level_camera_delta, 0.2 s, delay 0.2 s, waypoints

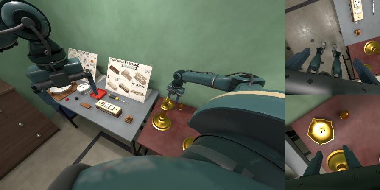R 232 533 528, 0 100 0, 75 0 -67, 52. L -222 232 234, 0 100 0, 84 0 54, 110. Base. Camera 674, 0 68 73, 100 0 0

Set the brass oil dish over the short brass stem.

R497546533501487500500 L500500500 B500500500
